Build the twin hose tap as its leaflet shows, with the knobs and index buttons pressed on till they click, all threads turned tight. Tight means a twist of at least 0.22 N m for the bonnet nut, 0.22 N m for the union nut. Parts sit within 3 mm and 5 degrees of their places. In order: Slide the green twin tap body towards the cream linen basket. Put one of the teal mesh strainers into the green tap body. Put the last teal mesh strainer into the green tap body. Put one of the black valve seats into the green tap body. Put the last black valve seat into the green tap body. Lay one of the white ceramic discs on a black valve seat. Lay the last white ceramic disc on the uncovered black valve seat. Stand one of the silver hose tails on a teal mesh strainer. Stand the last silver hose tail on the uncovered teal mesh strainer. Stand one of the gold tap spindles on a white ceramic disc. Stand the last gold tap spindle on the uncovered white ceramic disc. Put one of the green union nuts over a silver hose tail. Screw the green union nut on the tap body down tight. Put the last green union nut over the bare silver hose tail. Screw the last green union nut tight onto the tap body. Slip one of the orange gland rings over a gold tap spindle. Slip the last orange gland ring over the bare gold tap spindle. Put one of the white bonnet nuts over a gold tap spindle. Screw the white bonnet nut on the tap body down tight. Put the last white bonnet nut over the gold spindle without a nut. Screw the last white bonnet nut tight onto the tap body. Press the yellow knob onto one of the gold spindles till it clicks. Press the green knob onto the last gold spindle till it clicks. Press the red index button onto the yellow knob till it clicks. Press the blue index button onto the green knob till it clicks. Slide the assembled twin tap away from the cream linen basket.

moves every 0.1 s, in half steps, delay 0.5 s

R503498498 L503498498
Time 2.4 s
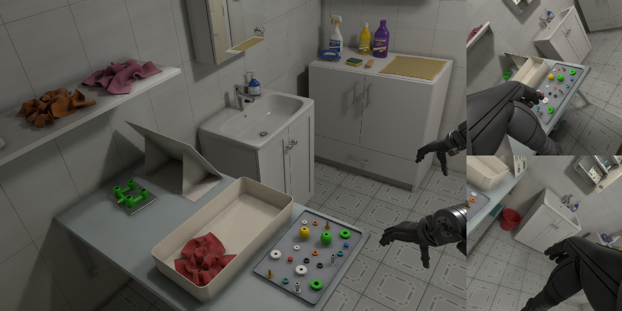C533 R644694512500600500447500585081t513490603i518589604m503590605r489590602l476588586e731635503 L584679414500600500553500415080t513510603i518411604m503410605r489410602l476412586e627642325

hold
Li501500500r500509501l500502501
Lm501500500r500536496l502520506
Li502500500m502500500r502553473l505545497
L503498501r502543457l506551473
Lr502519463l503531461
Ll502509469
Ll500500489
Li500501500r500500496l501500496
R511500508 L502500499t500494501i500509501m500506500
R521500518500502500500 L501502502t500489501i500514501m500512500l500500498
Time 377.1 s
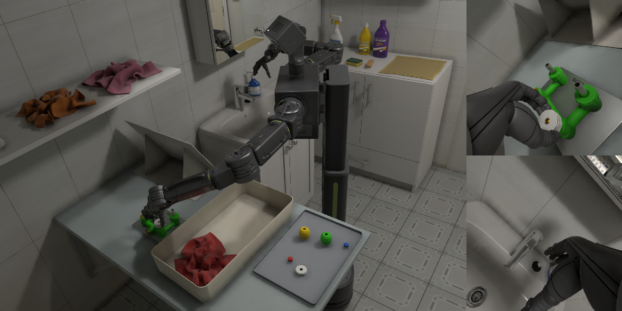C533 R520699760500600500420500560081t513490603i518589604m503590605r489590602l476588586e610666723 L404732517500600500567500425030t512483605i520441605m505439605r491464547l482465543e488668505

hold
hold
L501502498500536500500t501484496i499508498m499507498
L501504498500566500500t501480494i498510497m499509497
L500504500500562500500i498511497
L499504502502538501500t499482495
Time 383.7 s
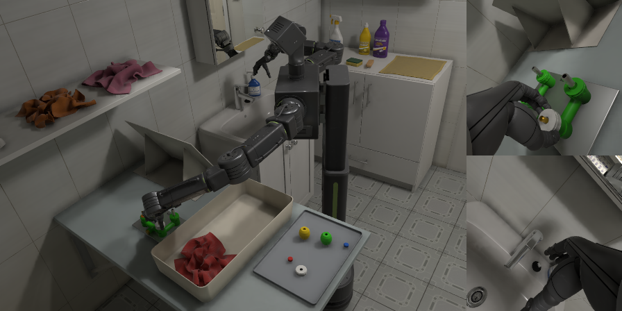C533 R520699760500600500420500560081t513490603i518589604m503590605r489590602l476588586e610666723 L404735517500600500547500412030t513483604i520441605m506440605r492464547l482465543e482672510

L503496505501392504500i500497500
L503498505501394504500t500501500r500500501l500500501e516490488
L499496504501392504500r500500503l500500503
L498496499501384504500i499499500r500501503l500501502
L497496497499376504500r500502505l501502504
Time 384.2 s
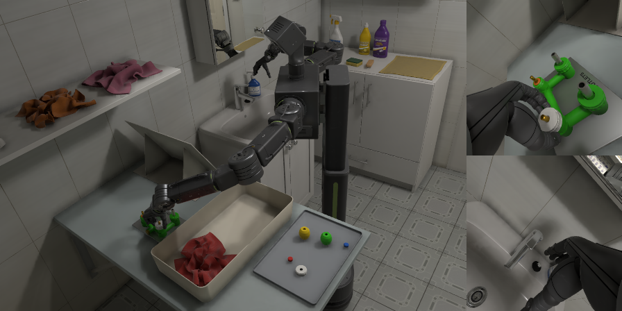C533 R520699760500600500420500560081t513490603i518589604m503590605r489590602l476588586e610666723 L404735517502600498586497449037t513486604i521437605m506437605r492464547l482465543e491669503

L499496497497370503500r500501503l500501502
L499498497497368503500r500500503
L501498498496368501500r500500502l500500501e420498565
Re499496502 L503500499496370499500t499500500e411484581
L506502502497370497500r500500502l500500501e403458605
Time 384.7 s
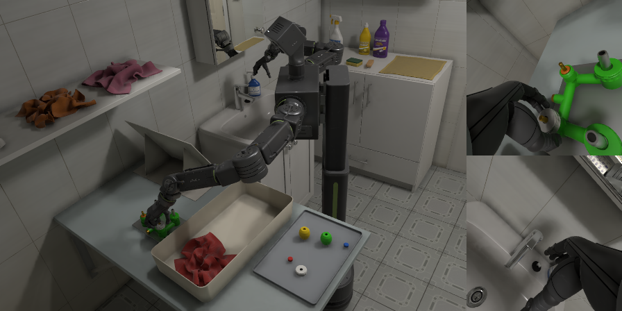C533 R520699760500600500420500560081t513490603i518589604m503590605r489590602l476588586e610666723 L404734518502600501597498526041t513488604i520434605m506434605r492465550l481466545e494666501

L504498501496386499500l500500501e410452610
L503490499496422501500r500500501l501501502
L501488498
hold
hold
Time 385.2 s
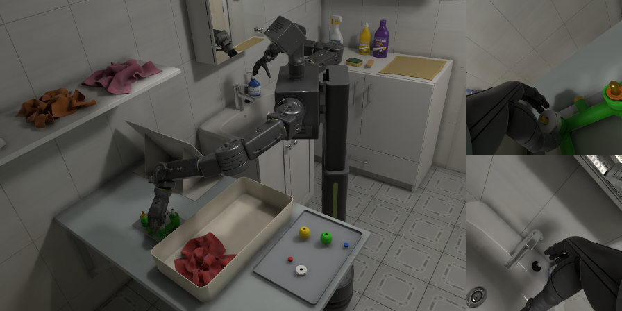C533 R520699760500600500420500560081t513490603i518589604m503590605r489590602l476588586e610666723 L404735517500600501536499593041t513488604i520434605m506434605r492466554l482467548e481665511

hold
hold
hold
L502500501500504500500t500495500i500504500m499504500
L504500499502506501500i500505500m499505500e503490499
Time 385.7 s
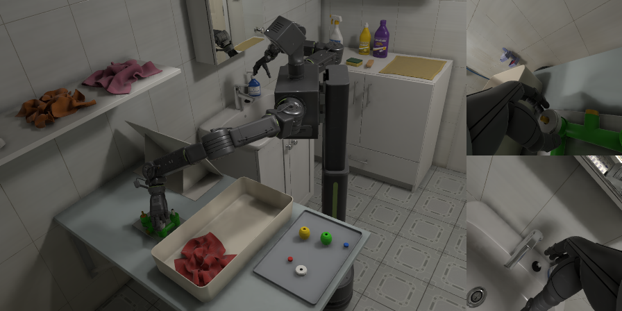C533 R520699760500600500420500560081t513490603i518589604m503590605r489590602l476588586e610666723 L404734517500600500493500600041t512488604i520434605m506434605r492466555l482468550e470659524

L504500499502510501500t500495500i500505500e504492495
L503500499500510500500t500496500i500505500m500505500
L503498499500514500500t500498500i500501500m500501500
L502500501500522500500t501490498i500504499m500504499r500500498l500499499
L503500499501552498500t501482495i499508498m500507497l500500498
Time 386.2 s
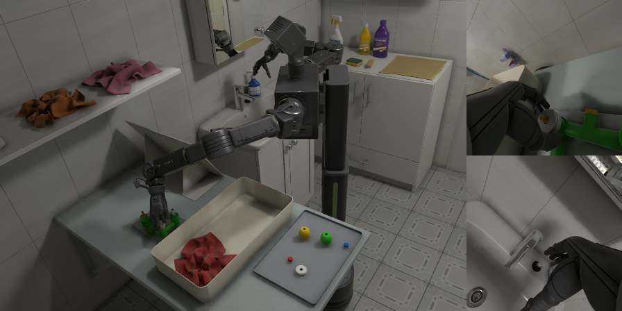C533 R520699760500600500420500560081t513490603i518589604m503590605r489590602l476588586e610666723 L404734517500600499494501600037t512486604i520436605m505436605r492466555l482468550e470659525

L502502501501586498500t501481495i499509498m500509497r500500497e556508432
L502500501503612499500t500480495i499510498m500510497l500500498e578528409
L503498499502622501500t500481495r500500498l501500498e592544404
L501498498501624503500i499511498r500500498
L503498499501624503500r500500498l501499498
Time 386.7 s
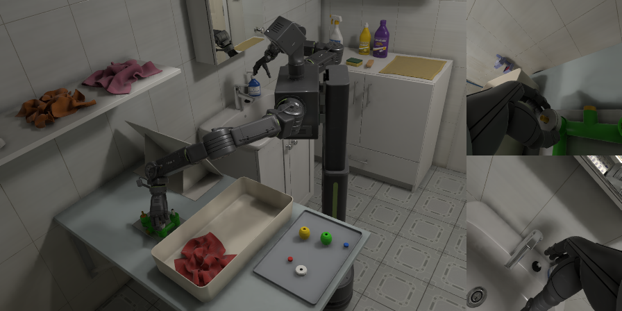C533 R520699760500600500420500560081t513490603i518589604m503590605r489590602l476588586e610666723 L404734517500600500506500600031t513483604i520439605m505439605r492466554l482467549e471657523

L502498501501626503500
L502500501504626501500i499510498r500500498l500500498
L502500501504620501500
L503498499503614503500r499500498l499500499
L501498498501610503500
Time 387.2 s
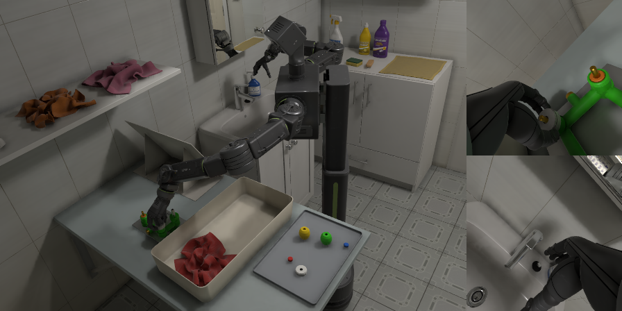C533 R520699760500600500420500560081t513490603i518589604m503590605r489590602l476588586e610666723 L404735517502600500576499565030t513482604i520440605m505439605r492466551l483467546e485662507

L501498498501612503500
L500498500503616503500r500499499l500499499
L500498500505620504500
L501498503505602504500
L501498504505566504500
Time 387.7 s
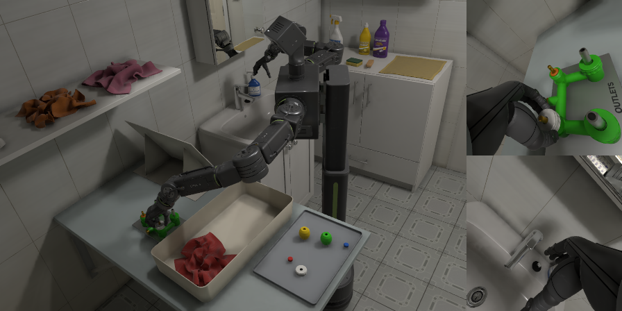C533 R520699760500600500420500560081t513490603i518589604m503590605r489590602l476588586e610666723 L404735518503600500599497484030t512482604i520440605m505439605r492466549l482467544e495665500

L501498504504530501500
L501498503
hold
hold
L501498503500488500500t500485497i499507499m500506499r500499499l500499500
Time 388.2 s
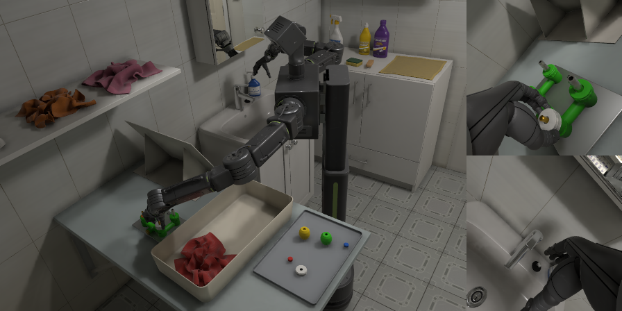C533 R520699760500600500420500560081t513490603i518589604m503590605r489590602l476588586e610666723 L404735517501600499558499418030t513482604i520440605m505440605r492465548l482466543e486671506

L501496503498474499500t500495499i500502499m500502499r500499500l500499500
L500496500498440499500t500501500i500499500m500499500r500501500l500501500
L500498500497410501500i500498500m500499500r500501500l500501500e556470455
L502498501499392502500t501501500i500497500m500498500
L504498501501390503500t501502500i500497500m500497500
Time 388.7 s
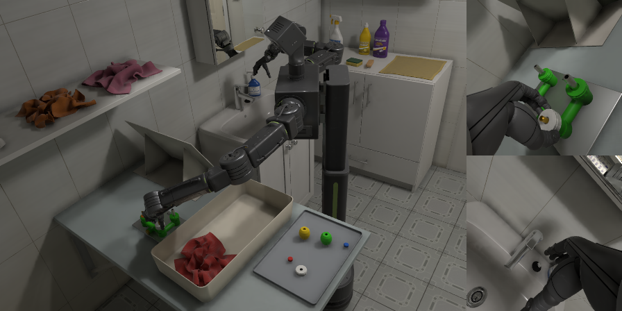C533 R520699760500600500420500560081t513490603i518589604m503590605r489590602l476588586e610666723 L404735517500600500552500414030t513483604i520440605m505440605r492465547l482466543e483672509

L503498503501392503500t501503500i500496500m500496500
L501496504501394504500
L499496504501390504500r500500502l501500501
L497494501499384504500m500499500r500499504l501500503
L497496497499378504500t499500500r500501504l501502503
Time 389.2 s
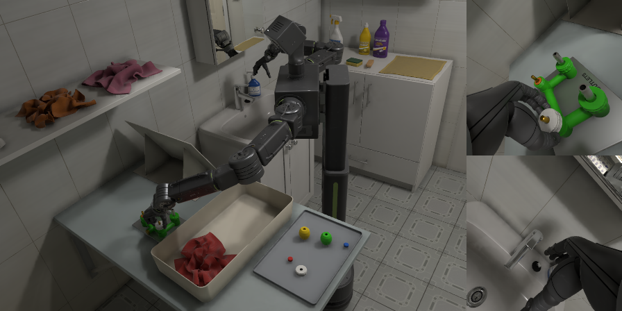C533 R520699760500600500420500560081t513490603i518589604m503590605r489590602l476588586e610666723 L404735517502600498588497452035t513485604i520438605m505438605r492466547l481466543e492668502

L497496497497376503500r500500502l500501504
Re499500502 L499498496497374503500r500502503e431496551
L501498498496374501500l500500503
Re499500502 L503498499496374499500r500501502e416488578
L506502500497374497500r500500501e409470599
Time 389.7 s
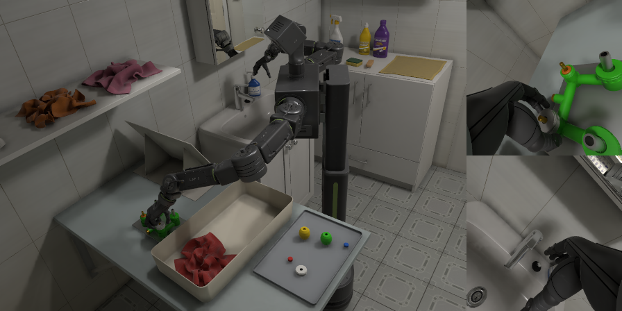C533 R520699760500600500420500560081t513490603i518589604m503590605r489590602l476588586e610666723 L404735518502600501595498530041t513488604i520434605m505434605r492465550l482466545e494665501

L504498499498392499500r500499501l501500501e418462598
L503492499496430499500
Lr500499501l500500501
hold
Lr500500501
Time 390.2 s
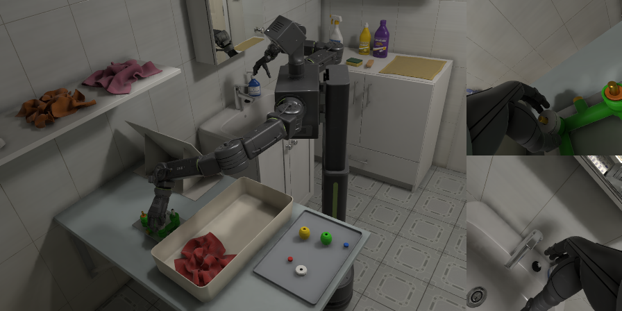C533 R520699760500600500420500560081t513490603i518589604m503590605r489590602l476588586e610666723 L404735517500600501536499593041t513488604i520434605m505434605r492467554l482467549e481664511

L503498499500498500500
hold
hold
L503500499500504500500t500497500i500502500m500502500
L503500497502508501500t500495500i500505500m500505500
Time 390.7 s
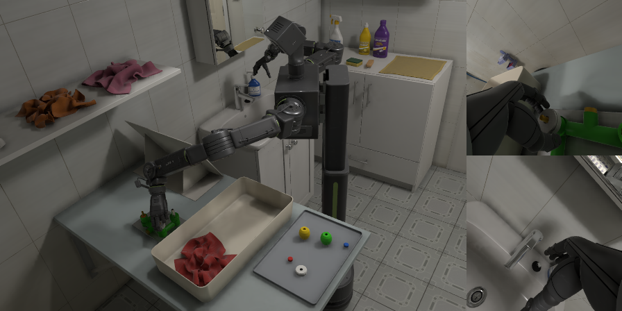C533 R520699760500600500420500560081t513490603i518589604m503590605r489590602l476588586e610666723 L404734517500600500497500600041t513488604i520434605m505434605r492466555l482467550e470659523

L503500497502510501500t500495500i500505500
L503500497502510501500t500495500i500505500m500505500
L503500499500514500500t500501500i500503500m500505500
L503500499500522500500t500496499m500501499e510490489
L502500501500552500500t501488498i499505499m500504499r500500498l501500498
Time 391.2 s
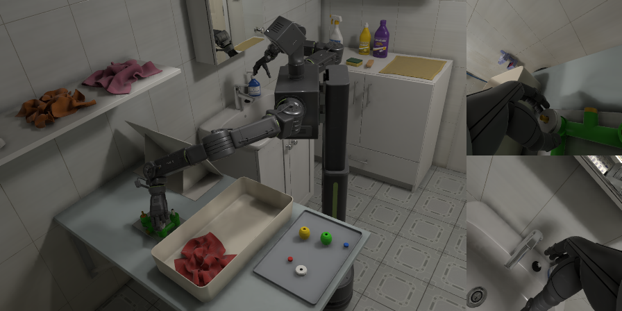C533 R520699760500600500420500560081t513490603i518589604m503590605r489590602l476588586e610666723 L404734517500600500498500600039t513487604i520435605m505435605r492466556l482467550e470659524

L502500501500586500500t501480495i499508498m500507497e552506437
L502500501500610500500t501480495i499509498m500508498r500500497e578526414
L500500500501622503500t501480495i499510498m500510497l501500498e590542409
L501498498501624503500t500481495r500500498
L501498498501626503500r500500498l500500498
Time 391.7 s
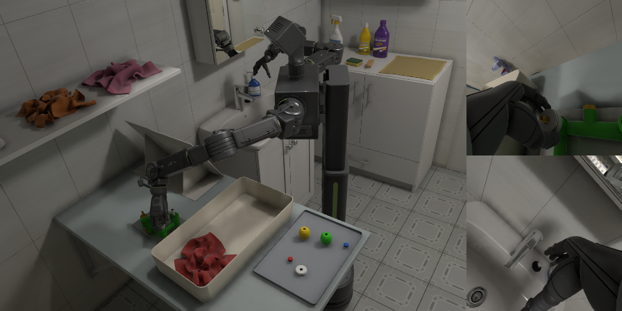C533 R520699760500600500420500560081t513490603i518589604m503590605r489590602l476588586e610666723 L404735517500600500509500600032t513484604i520439606m505440605r492466556l482467550e472659521

L502498501501626503500t501481495r500500498l500500498
L502498501501624503500
L502498501501618503500r500500498l500500498
L503498499501610503500
L501498498501608503500
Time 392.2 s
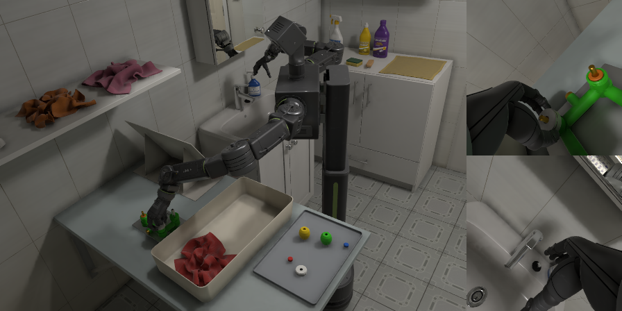C533 R520699760500600500420500560081t513490603i518589604m503590605r489590602l476588586e610666723 L404735517501600500578499563029t513482604i520440605m505440605r492467552l483467547e486663506

L500498500501612503500r500499499l500499499
L500498500503618503500
L501498503504622501500
L501498503506602502500i498511497r499499499l500499499
L503498503506566502500
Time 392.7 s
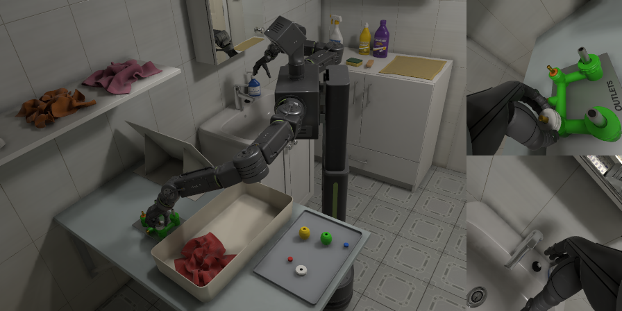C533 R520699760500600500420500560081t513490603i518589604m503590605r489590602l476588586e610666723 L404735517502600499598498481029t512482604i520440605m505439605r492467549l482467544e495665500

L503498503
hold
L501498503500502500500t499481495r500499499l500499500
hold
L501498503500498500500t500485497i499507499m500507498
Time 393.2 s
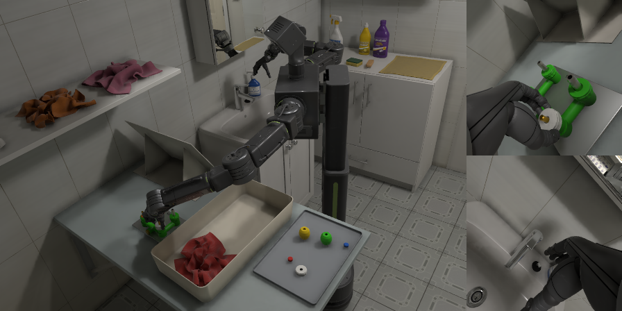C533 R520699760500600500420500560081t513490603i518589604m503590605r489590602l476588586e610666723 L404735517500600499555499417029t514482604i520440605m505440605r492465548l482466543e486671507

L501496503500488500500t500495499i500502499m500502499l500501500
L501496503498474499500t501500500i500499500m500499500r500501501
L502496501498440499500t501501500i500498500m500498500
L502498501498408499500t501501500i500498500m500498500
L502498501499390502500t501501500i500497500m500497500
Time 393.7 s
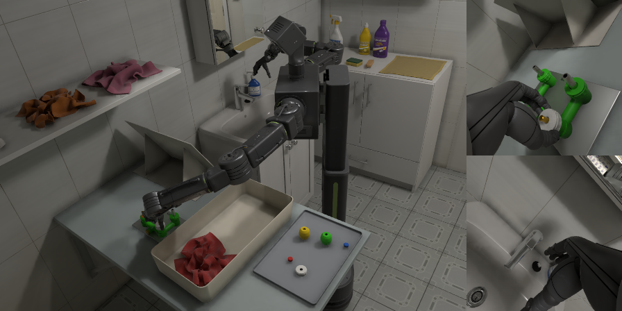C533 R520699760500600500420500560081t513490603i518589604m503590605r489590602l476588586e610666723 L404735517500600500549500413029t513482604i520440605m505440605r491464547l482465543e483673510

L503496503501388504500t501503500i500496500m500496500
L503496503501392504500e530476478
L501496504501394504500t500502500r500500502l501501502
L499496504501392504500t499500500r500501503l501501504
L498496499501384504500t499500500m501500500
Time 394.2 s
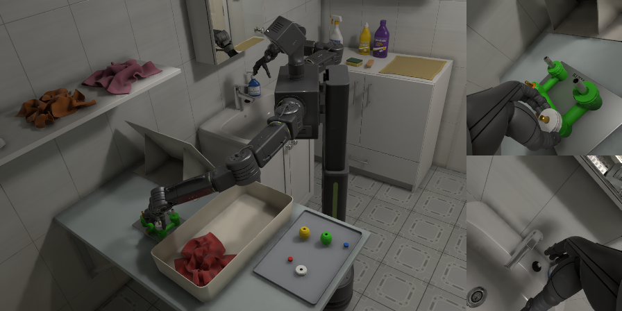C533 R520699760500600500420500560081t513490603i518589604m503590605r489590602l476588586e610666723 L404735517502600498577497437035t513485605i520438605m505438605r492465548l481466543e489670504

L497496497499376504500r500500505
L499496497499370504500r500500504l500500501
Re499500502 L499498497497368503500l500500501e428496553
L501498498497368501500r500500502l500500501
L503500499496370499500l500500501
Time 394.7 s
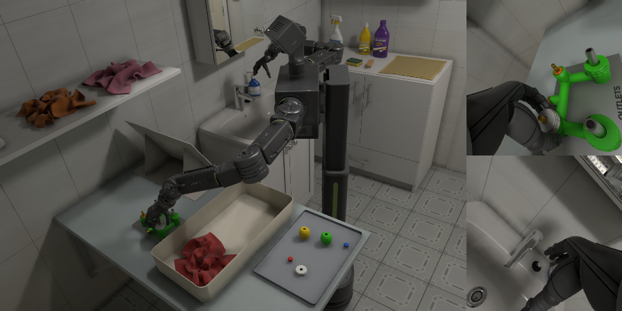C533 R520699760500600500420500560081t513490603i518589604m503590605r489590602l476588586e610666723 L404735518502600500599498510041t513488605i520434605m505434605r492466550l482467546e495666500

L506502500497370497500l500500501
L506500502497382497500l500500501e405444619
L501490498496420501500l500500501
L499484496496458501500
Ll501500501
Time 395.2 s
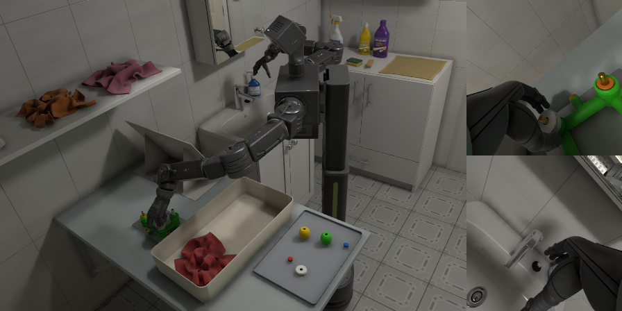C533 R520699760500600500420500560081t513490603i518589604m503590605r489590602l476588586e610666723 L404735517499600501551499586041t513488605i520434605m506434605r492466555l482467548e484665508

hold
L503500499500498500500
hold
L502500501
Lt500499500i500501500m500501500
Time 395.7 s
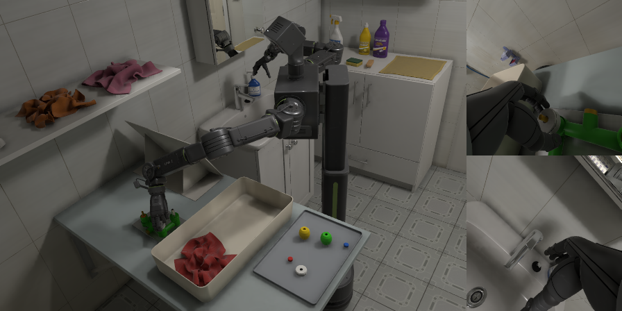C533 R520699760500600500420500560081t513490603i518589604m503590605r489590602l476588586e610666723 L404734518500600499491501600041t513488605i520434605m506434605r492466555l482467549e469659525

L503500499502502501500t500495500i500505500m500505500
L503500497503506499500
L503500497503508499500t500495500i500505500m500505500
L503500499500510500500t500495500i500505500m500499500e503492497
L503500499500512500500t500495499i500502499m500502499
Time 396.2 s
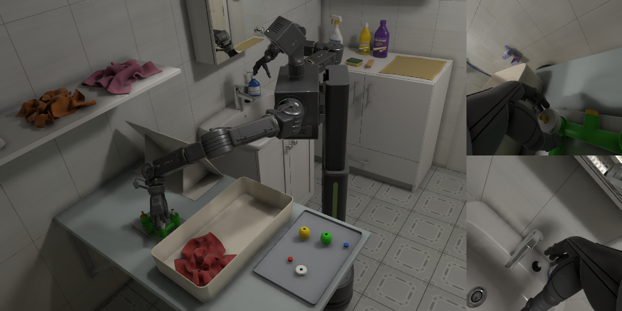C533 R520699760500600500420500560081t513490603i518589604m503590605r489590602l476588586e610666723 L404735517500600499490501600041t513488605i520434605m506434605r492466556l482467550e469659526

L502500501500518500500t500488497i499505499m500505498r500500498l500500499
L503500499500544500500t501483496i499508498m499509498l500500498
L503500499502578501500t500484496r500500497e547500438
L502500501502606501500t500484496i499509498m500509498l501500498e573518412
L502500501502618501500t500482495i499509498r500500498l501500498e588544402
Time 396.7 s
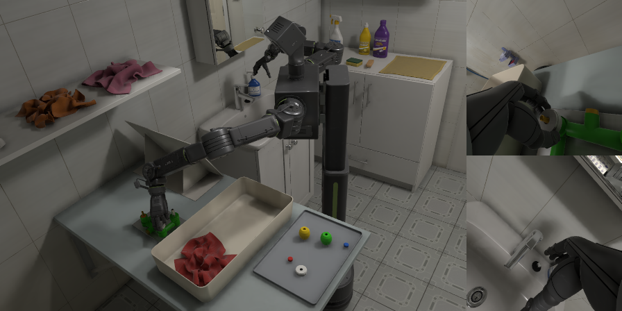C533 R520699760500600500420500560081t513490603i518589604m503590605r489590602l476588586e610666723 L404735517500600500495500600032t513484605i520439606m505438605r492466556l482467550e470658525

L502500501501624503500t500481495i499510498m500509497r500500498e592548410
L501498498501624503500r500500498l500500498
L502498501501626503500r500500498l500500498
L502500501501626503500r500500498
L502500501501620503500
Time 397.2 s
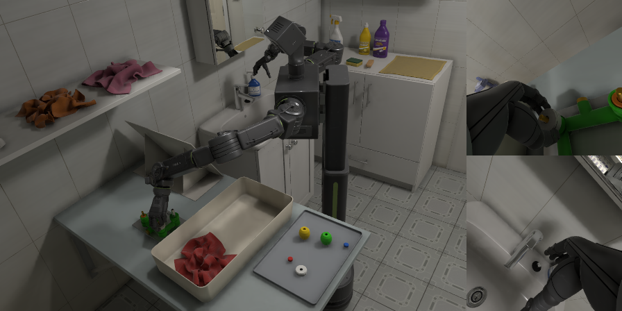C533 R520699760500600500420500560081t513490603i518589604m503590605r489590602l476588586e610666723 L404735517501600500540499592030t513482604i520439605m505439605r492466553l483467547e476658516

L503500499501614503500m501510497r500499498l500499499
L503498499501608503500
L501498498501606503500
L500498500503608503500
L500498500503614503500
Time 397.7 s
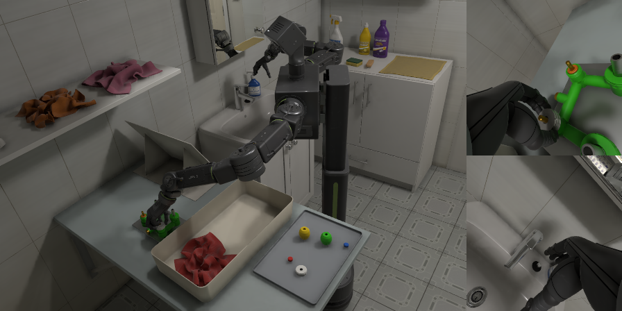C533 R520699760500600500420500560081t513490603i518589604m503590605r489590602l476588586e610666723 L404735518502600500597498525029t512481604i520440605m504439605r492467550l482467545e492664502

L501498503505614504500t502482495r499499499l500499499
L501498503505584504500
hold
hold
L503498503
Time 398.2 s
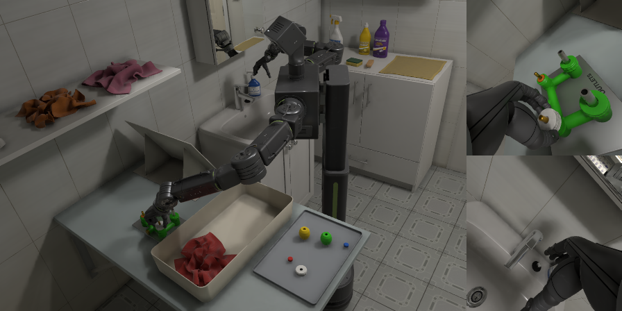C533 R520699760500600500420500560081t513490603i518589604m503590605r489590602l476588586e610666723 L404735517502600499586498448029t512482604i521440605m505439605r492466548l482466544e493667501

hold
hold
L501498503498490499500t501490498i499504499m500504499
L501496503498474499500t501500500i500499500m500500501
L501498503498438499500t500501500m500499500
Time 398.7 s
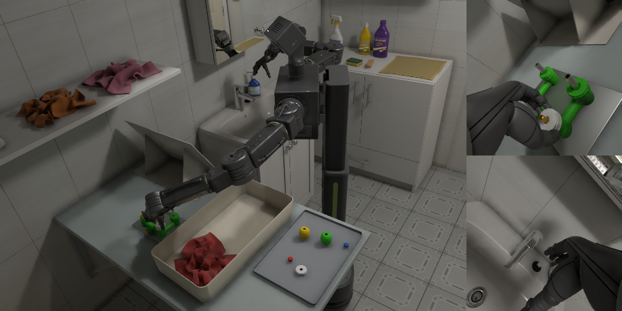C533 R520699760500600500420500560081t513490603i518589604m503590605r489590602l476588586e610666723 L404735517500600501555501416029t513482604i521440605m505440605r491465547l482465543e485672508

L502498501498404499500t501501500i500498500m500498500
L502498501500388500500t501501500i500498500m500498499
L501496503501388503500t501502500i500497500m500497500
L501496504501390504500t500503500i500497500m500497500
L501496504501388504500m500498500
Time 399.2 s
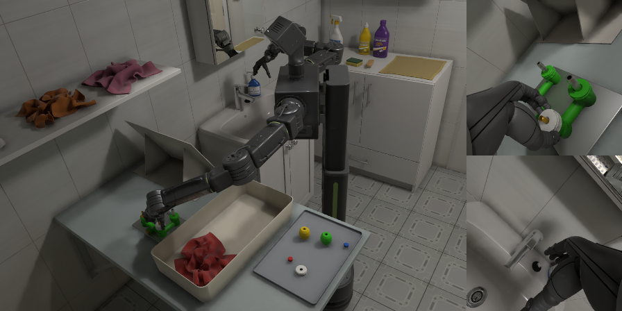C533 R520699760500600500420500560081t513490603i518589604m503590605r489590602l476588586e610666723 L404735517500600499562499421032t513484604i521440605m505439605r491465547l482465543e486671507

L499496502501382504500i500498500r500501503l500502502
L498496499499372504500l500501502
L497496497497366503500i499499500l500502505
L497496497497360503500r500500505e425494551
L499496497495360503500
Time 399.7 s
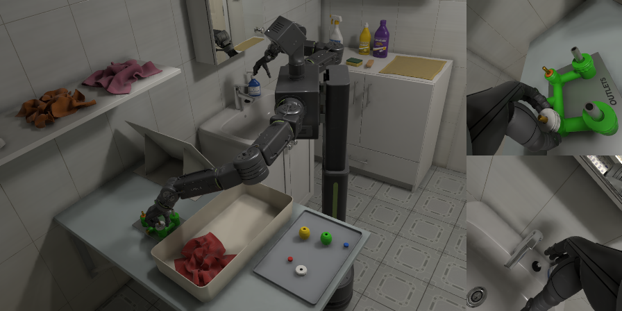C533 R520699760500600500420500560081t513490603i518589604m503590605r489590602l476588586e610666723 L404735518503600499599497487039t513487604i521436605m506435605r491465547l482465543e495667500

Re499498502 L503500499496360499500e405482585
L504502499496366499500r500500502l501500501
L504496499496404499500t499500500l501500501e426460585
L503492499496446499500l501500501
Ll500500501
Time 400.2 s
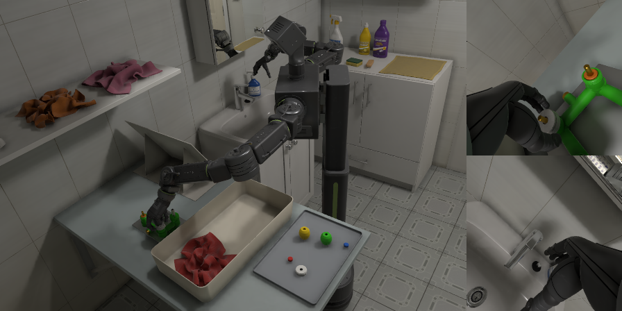C533 R520699760500600500420500560081t513490603i518589604m503590605r489590602l476588586e610666723 L404735518501600501569499572041t513488604i520434605m506434605r491466552l481467548e488666505

hold
hold
hold
L503500499500504500500t500495500i500505500m500504500
L503500497500508500500
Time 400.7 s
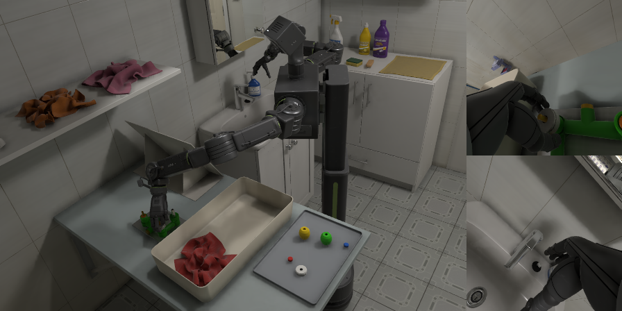C533 R520699760500600500420500560081t513490603i518589604m503590605r489590602l476588586e610666723 L404735518500600500505500600041t512488604i520434605m506434605r491466555l482467549e472661520

L503500497499510502500t500495500i500505500m500504500
L503500497500510500500t500496500i500505500m500504500
L503500499500514500500t500501500i500499500m500504500
L503500499500522500500t500494499i500502500m500502500
L503500499500552500500t501486497i499506499m500504499r500500498l501500498e530490466
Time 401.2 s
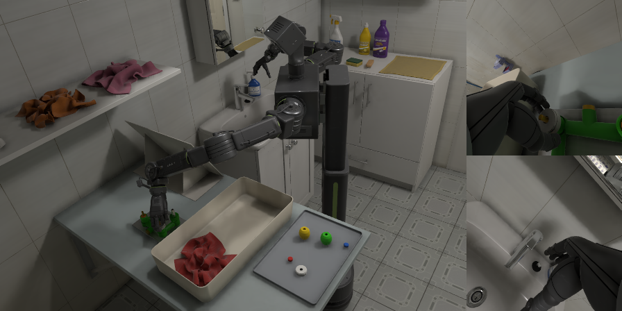C533 R520699760500600500420500560081t513490603i518589604m503590605r489590602l476588586e610667723 L404735517500600500504500600036t512486604i520437605m505436605r491466555l482467550e472661521

L502500501502586501500t501485497e556504438
L502500501502612501500t500489498r500500497e576526420
L503498499502622501500t500488497m500505498l501500498
L501498498500624500500t500486497i499508498m500507498r500500498
L500498500499624502500t500484497i499509498r500500498l500500498
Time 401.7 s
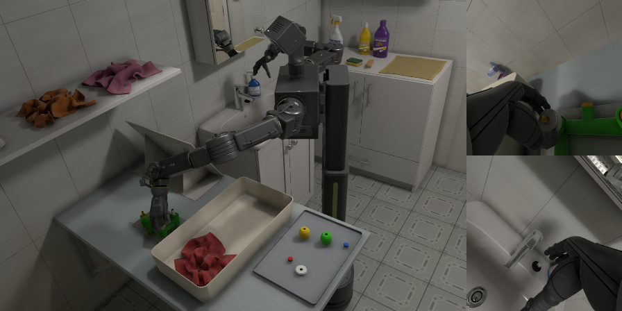C533 R520699760500600500420500560081t513490603i518589604m503590605r489590602l476588586e610666723 L404735517500600500516500599032t513484604i520439605m505439605r491466555l482467550e473660519

L502498501501624503500t500482496i499509498m500508498r500500498l500500498
L504498501502622501500m500507498r500500498
L503498499502616501500m500508497r500500498l500499498
L501498498501610503500r500499498
L501498498501608503500
